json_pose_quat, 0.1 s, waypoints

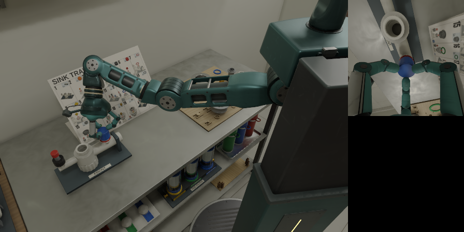R 219 565 141, 0 0 -100, 97 -25 0, 29, tips 0 -24 135, 19 11 135, -19 11 135. Base. Camera -426 358 783, 73 -7 -68, -11 -99 -2
{"arm": {"position": [0.219, 0.565, 0.141], "rotation": [0.001, -0.792, -0.611, -0.002], "gripper": 0.029, "thumb": [0.000, -0.024, 0.135], "index": [0.019, 0.011, 0.135], "middle": [-0.019, 0.011, 0.135]}, "base": [0.000, 0.000, 0.000]}

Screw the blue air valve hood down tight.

{"arm": {"position": [0.219, 0.565, 0.131], "rotation": [0.000, -0.835, -0.550, -0.002], "gripper": 0.030, "thumb": [0.000, -0.024, 0.136], "index": [0.021, 0.012, 0.136], "middle": [-0.021, 0.012, 0.136]}}
